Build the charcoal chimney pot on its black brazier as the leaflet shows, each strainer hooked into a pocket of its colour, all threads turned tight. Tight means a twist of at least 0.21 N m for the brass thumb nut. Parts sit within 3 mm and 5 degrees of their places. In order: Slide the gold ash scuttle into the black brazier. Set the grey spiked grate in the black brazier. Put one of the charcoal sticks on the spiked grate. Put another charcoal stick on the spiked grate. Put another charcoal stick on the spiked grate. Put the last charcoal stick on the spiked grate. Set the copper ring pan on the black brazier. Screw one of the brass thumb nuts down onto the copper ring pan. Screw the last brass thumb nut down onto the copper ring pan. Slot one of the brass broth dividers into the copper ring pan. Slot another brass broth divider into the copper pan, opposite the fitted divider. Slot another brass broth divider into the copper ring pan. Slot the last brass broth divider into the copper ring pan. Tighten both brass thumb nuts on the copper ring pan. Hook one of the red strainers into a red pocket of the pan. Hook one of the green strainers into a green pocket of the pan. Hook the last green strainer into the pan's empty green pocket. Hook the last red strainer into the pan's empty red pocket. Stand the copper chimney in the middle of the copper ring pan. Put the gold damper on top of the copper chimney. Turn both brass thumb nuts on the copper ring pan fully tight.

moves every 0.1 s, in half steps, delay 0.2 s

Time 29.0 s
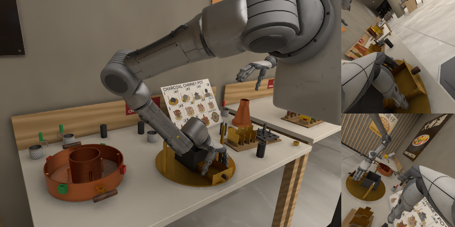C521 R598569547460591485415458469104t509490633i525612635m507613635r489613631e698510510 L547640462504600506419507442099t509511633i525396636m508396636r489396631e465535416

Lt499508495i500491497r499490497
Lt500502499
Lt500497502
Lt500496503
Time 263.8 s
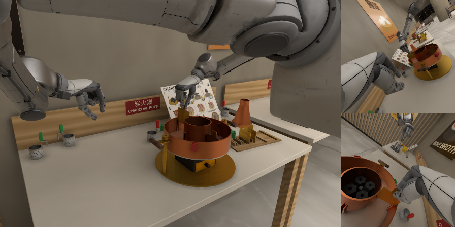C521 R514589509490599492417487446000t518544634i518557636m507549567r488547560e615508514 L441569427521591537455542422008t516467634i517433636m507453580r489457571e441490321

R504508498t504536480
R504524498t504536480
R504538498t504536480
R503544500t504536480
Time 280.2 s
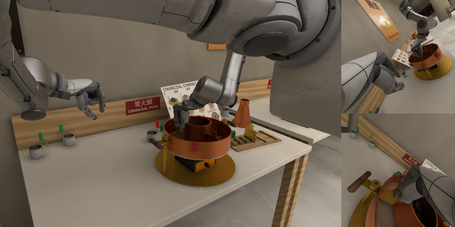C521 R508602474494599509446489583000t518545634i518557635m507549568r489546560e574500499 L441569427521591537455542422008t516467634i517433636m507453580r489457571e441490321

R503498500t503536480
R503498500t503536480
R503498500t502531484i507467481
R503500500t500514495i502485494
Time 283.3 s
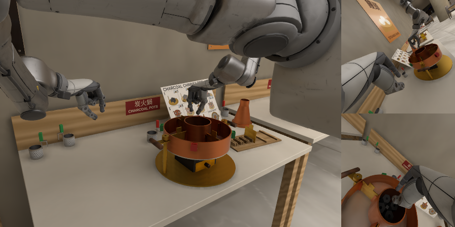C521 R524584485491599508428489569008t516533634i516567635m507547580r489543571e605484511 L441569427521591537455542422008t516467634i517433636m507453580r489457571e441490321

R592500564500466500500e650502493
R592500564500468500500
R591500566497468500500
R591498566497468500500
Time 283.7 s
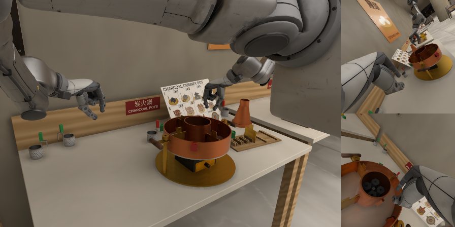C521 R545584500491599505412489546008t516533634i516567635m507547580r489543571e639486514 L441569427521591537455543422008t516467634i517433636m507453580r489457571e441490321

R592500567498468499500
R591500566500468500500
R589498564500468500500
R590500563498468499500
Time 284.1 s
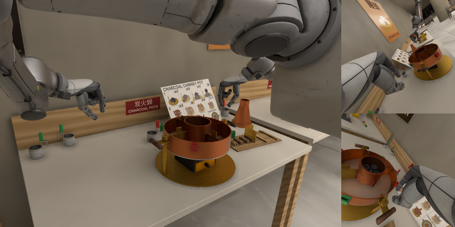C521 R564584514490600502403490524008t516533634i516567635m507547580r489543571e663485507 L441569427521591537455543422008t516467634i517433636m507453580r489457571e441490321

R590502563498468499500e542522479
R590508563498468499500e532526485
R587516560498468499500
R581530558498468499500
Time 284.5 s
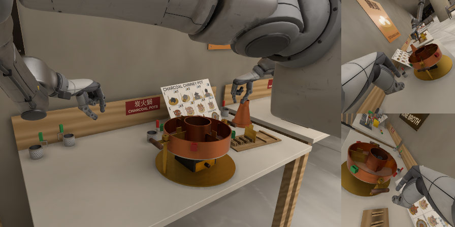C521 R580584526490600501401490503008t516533634i516567635m507547580r489543571e677487501 L441569427521591537455542422008t516467634i517433636m507453580r489457571e441490321

R577544555501468498500
R569562548501468498500
R556576539501468498500
R537576524500474497500
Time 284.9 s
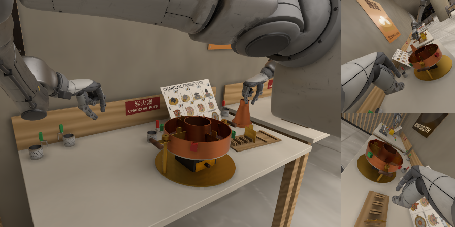C521 R601591540491600498403491477008t516533634i516567635m507547580r489543571e679494501 L441569428521591537455542422008t516467634i517433636m507453580r489457571e441490321

R517568511500482497500
R504546501501490498500
R501528498
R501512498
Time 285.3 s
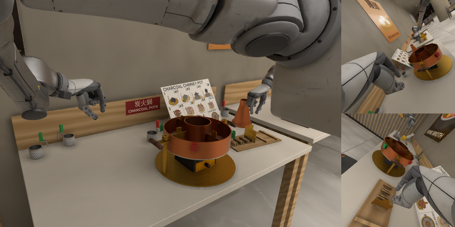C521 R609606547492600496409491459008t516533634i516567635m507547580r489543571e672507504 L442569428521591537455542421008t516467634i517433636m507453580r489457571e441490321

R500506497
hold
hold
hold
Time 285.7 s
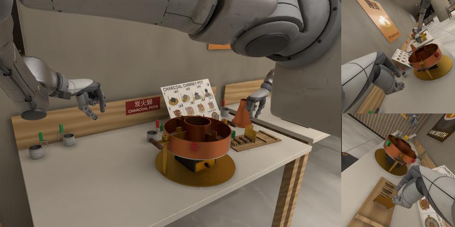C521 R609611547492600496410492457008t516533634i516567635m507547580r489543571e670511505 L441569428521591537455542422008t516467634i517433636m507453580r489457571e441490321

hold
hold
R500498497
hold
R500498497
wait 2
R499520502
R498542503
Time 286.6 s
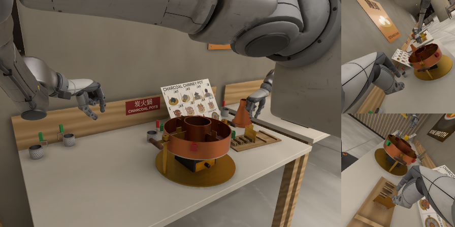C521 R609611547493600497410492457008t516533634i516567635m507547580r489543571e670511505 L441569428521591537455542422008t516467634i517433636m507453580r489457571e441490321

R496554502
R499552502
R500544500
R502534497
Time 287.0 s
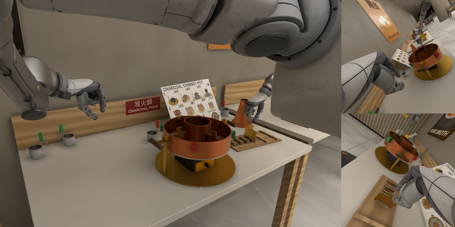C521 R608617547493600496410492457008t516533634i516567635m507547580r489543571e666517505 L441569427521591537455542422008t516467634i517433636m507453580r489457571e441490321

R501518496
R500506497
hold
hold
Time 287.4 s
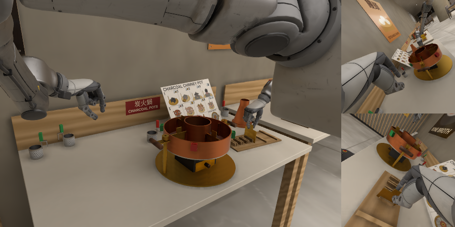C521 R608626547493600496410492457008t516533634i516567635m507547580r489543571e664523505 L441569428521591537455542422008t516467634i517433636m507453580r489457571e441490321

Rt500501500i500499500
Rt501504500i501496500
hold
Ri500495500
Rt500503500i500496500
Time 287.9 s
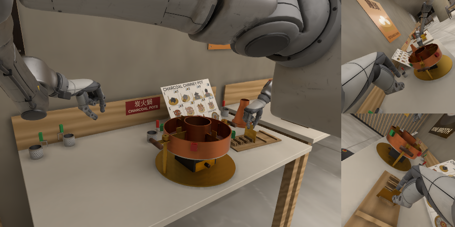C521 R608626547493600497410492457006t516534634i517566635m507547580r489543571e664524505 L441569428521591537455542422008t516467634i517433636m507453580r489457571e441490321

Ri500496500
Rt501503500i501495500
Rt501503500i501495500
Ri501495500
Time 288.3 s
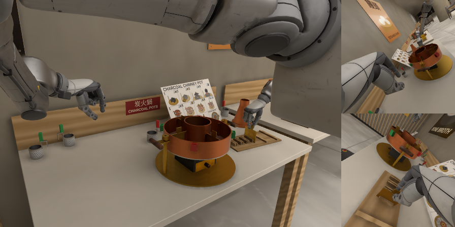C521 R608626547493600497410492457000t517539634i517560636m507547580r489543571e664524505 L441569428521591537455542422008t516467634i517433636m507453580r489457571e441490321

Rt500503501
Rt500506498i501492497
Rt502521491i504478489m500500497r500500497
Rt504534482i507466480
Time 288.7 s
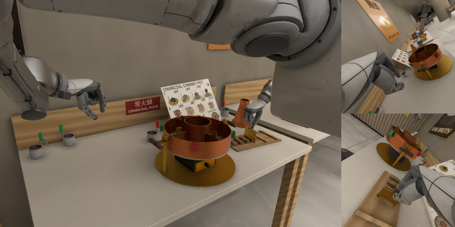C521 R608626547493600497410492457000t517541635i518557636m507547580r489543571e664524505 L441569428521591537455542422008t516467634i517433636m507453580r489457571e441490321

Rt505537479i508464477m500500496r500500497
Rt505537480m500500497r500500497
Rt505536481m500500497r500500497
Rt504536481m500500497r500500497
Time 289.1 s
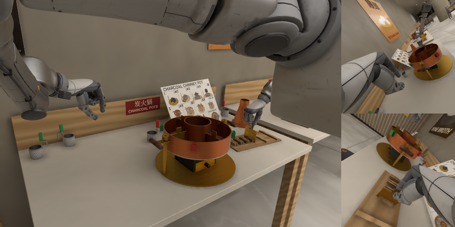C521 R608626548493600496410492457000t517543633i518555635m507547576r489543568e664524505 L441569428521591537455542422008t516467634i517433636m507453580r489457571e441490321

R501496498t505536481m500500497r500501497
R501492498t505536480m500500497r500501497e495494504
R501472498t505536480m500500497r500501497e501474506
R501448498500504500500t505536480m500500497r500501497
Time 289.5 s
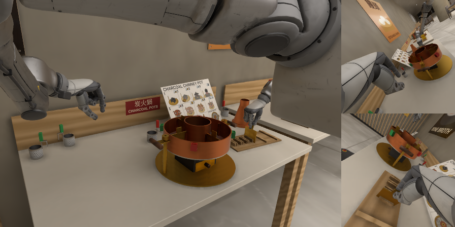C521 R608626547493600496410492457000t517543633i518555635m507547572r489544564e664524505 L441569428521591537455542422008t516467634i517433636m507453580r489457571e441490321

R496426495500516500500t504536481m500501497
R491416488500528500500t504536481r500501499
R484410482500534500500t504536481m500501499r500501499
R477410477500538500500t504536480m500501499
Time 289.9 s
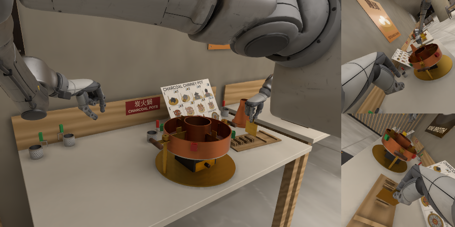C521 R608617547493600497408492462000t517543633i518555635m507547569r489545561e668515505 L441569428521591537455542422008t516467634i517433636m507453580r489457571e441490321

R468412473500540500500t504536480i508464478
R459418468499540502500t504536480
R453424463499538502500t504536481
R449430458499538502500t504535481
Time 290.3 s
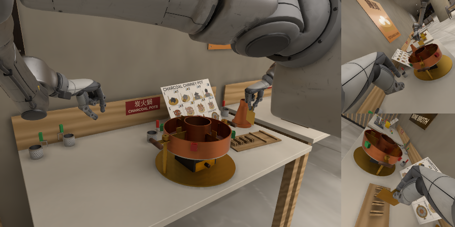C521 R602597542493600500401493492000t517543633i518555635m507549568r489546560e679498501 L442569428521591537455542422008t516467634i517433636m507453580r489457571e441490321

R443438453499538502500t504535481
R438444449499538502500t504536480
R434450448500538500500t504536480
R432456447500538500500t504536481
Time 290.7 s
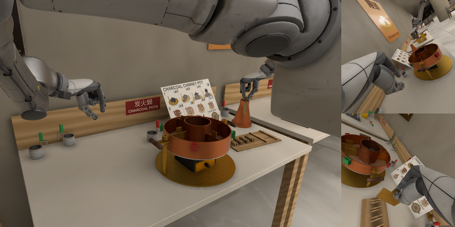C521 R592584535492600501402492517000t517543633i518555635m507549567r489546560e682486498 L441569428521591537455542422008t516467634i517433636m507453580r489457571e441490321

R428462446502540501500t504535481e433448524
R429468445500540500500t504535481e440480525
R431478442500538500500t504535481e439508529
R430484440501538498500t504536481e429526536
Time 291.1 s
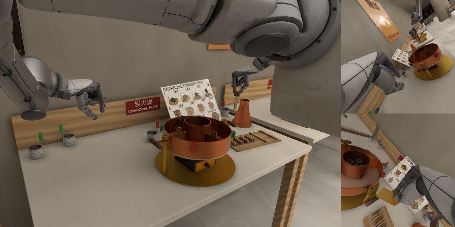C521 R575574523492600503413492548000t517543633i518555635m507549567r489546560e671472501 L441569428521591537455542422008t516467634i517433636m507453580r489457571e441490321

R427490441501540498500t504536481
R427494441500538500500t504535481
R431504446500536500500t504535481
R442518455500532500500t504535481
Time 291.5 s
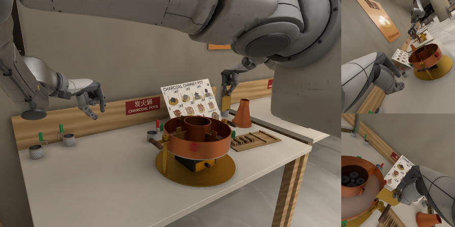C521 R560572510494600505430492571000t517543633i518555635m507549567r489546560e656475508 L441569428521591537455542422008t516467634i517433636m507453580r489457571e441490321

R465534470502520501500t504535481e414536516
R490544487502508501500t504536481
R504538498t504536481
R506526502500500500500t504535481
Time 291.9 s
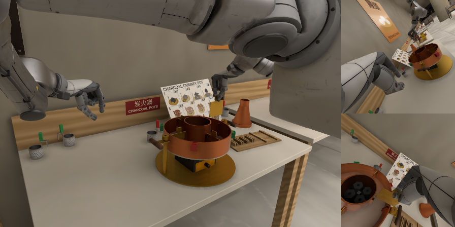C521 R550576503495600506444492583000t517543633i518555635m507549567r489546560e635481513 L441569427521591537455542422008t516467634i517433636m507453580r489457571e441490321

R503512500t504535481i508463477
R501506498t504535481
Rt504536481
Rt504535481
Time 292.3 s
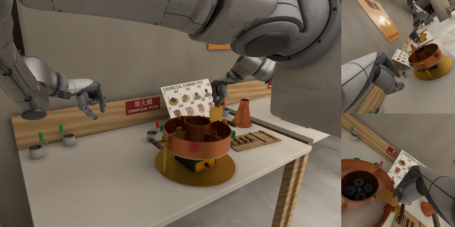C521 R550582503495600506445492583000t517543633i518555635m507549567r489546560e633486514 L441569428521591537455542422008t516467634i517433636m507453580r489457571e441490321

Rt504535481
Rt504535481
Rt504535481
Rt504535481
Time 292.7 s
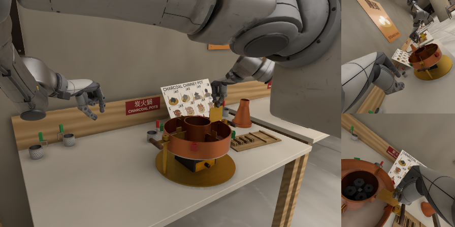C521 R550582503495600506445492583000t517543633i518555635m507549567r489546560e633487514 L441569427521591537455542422008t516467634i517433636m507453580r489457571e441490321

R503498500t504535481
R504498501t504535481
Rt504535481
Rt504535481
Rt504535481
Rt504535481
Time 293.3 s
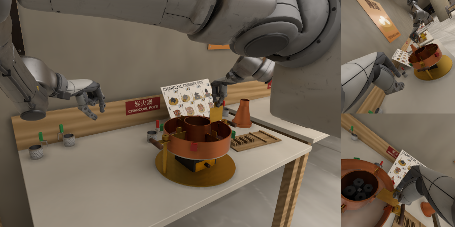C521 R550582503495600506445492583000t517543633i518555635m507549567r489546560e633487514 L441569427521591537455542422008t516467634i517433636m507453580r489457571e441490321

R501500498502502501500t504535481
R500504497506504505500t504535481
R499506494508504506500t504535481
R501508496506502505500t504535481
R501508498t504535481
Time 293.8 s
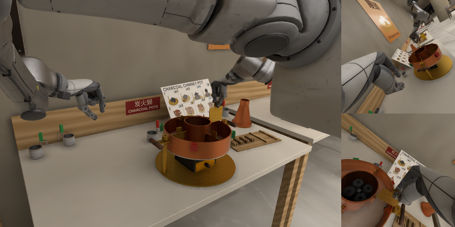C521 R549583503494599508446490584000t517543633i518555635m507549567r489546560e632488515 L441569427521591537455542422008t516467634i517433636m507453580r489457571e441490321

R503510500t504535481
R504508498t504535481e494504501
R504508498t504535481e491506498
R501508498t504535481e493508499
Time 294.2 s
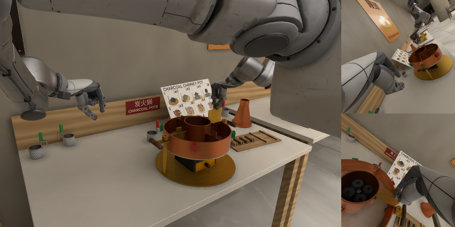C521 R549585503492599511447487584000t517543633i518555635m507549567r489546560e631492515 L441569427521591537455542422008t516467634i517433636m507453580r489457571e441490321

R503508500t504535481e497508500
R503506500t504535481e497506500
R503508500t504535481e493506499
R503506500t504535481
